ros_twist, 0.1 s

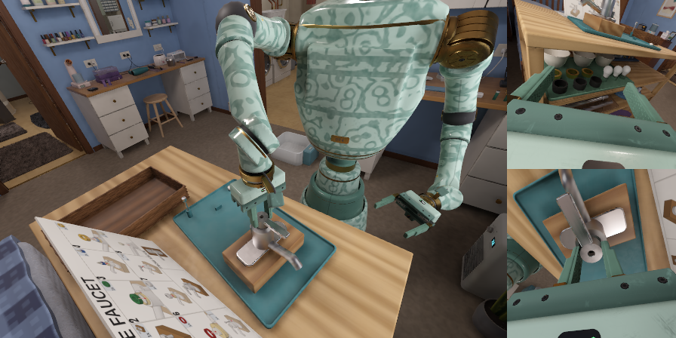R 565 -91 152, 1 0 -100, 89 -46 0, 31. L 270 210 -26, 74 -67 -7, -67 -74 6, 110. Base. Camera 867 89 567, -67 -42 -61, -47 88 -8

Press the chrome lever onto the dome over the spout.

right_twist: {linear: {x: 0.000, y: 0.000, z: 0.000}, angular: {x: 0.00, y: 0.00, z: 0.00}}
right_gripper: {position: 0.045}
left_twist: {linear: {x: 0.000, y: 0.000, z: 0.000}, angular: {x: 0.00, y: 0.00, z: 0.00}}
left_gripper: {position: 0.110}
cmd_vel: {linear: {x: 0.000, y: 0.000}, angular: {z: 0.00}}
